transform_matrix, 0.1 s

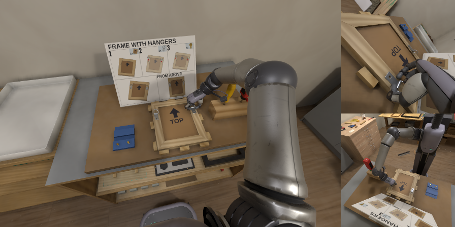R 535 -216 46, 0 1 -100, -1 100 1, 9, tips 15 23 91, 15 52 91, 6 37 54, -8 36 48. Base. Head -12 52. Camera 125 -17 578, 60 -13 -79, -21 -98 0
matrix: -1.000 -0.010 -0.003 0.535 -0.010 1.000 0.005 -0.216 0.003 0.005 -1.000 0.046; gripper: 0.009; thumb: 0.015 0.023 0.091; index: 0.015 0.052 0.091; middle: 0.006 0.037 0.054; ring: -0.008 0.036 0.048
base: 0.000 0.000 0.000
head: -0.208 0.906

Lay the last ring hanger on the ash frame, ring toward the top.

matrix: -1.000 -0.010 0.005 0.533 -0.010 1.000 0.004 -0.212 -0.005 0.004 -1.000 0.071; thumb: 0.015 0.024 0.091; index: 0.015 0.054 0.091; middle: 0.006 0.036 0.058; ring: -0.008 0.035 0.052
